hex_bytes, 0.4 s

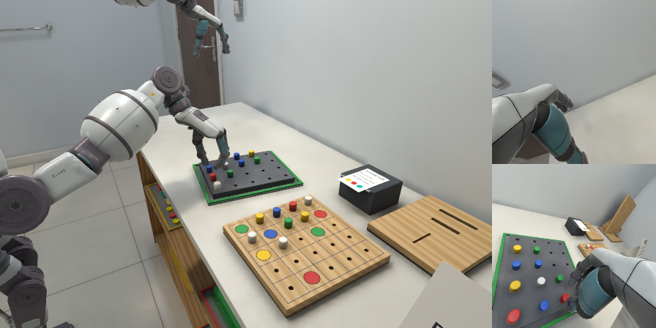R -116 421 824, -1 100 1, 92 1 -39, 22, tips 21 37 153, 33 79 155, 9 79 154. L -139 172 1278, 0 100 0, -77 0 -64, 119, tips 22 14 152, 30 -130 154, 6 -130 154. Camera 512, -1 47 88, 100 3 0

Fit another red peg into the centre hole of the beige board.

80A7E789E7EE7F17F3D02800800800800800800800800800800801800800800800000800800800800800800800800800
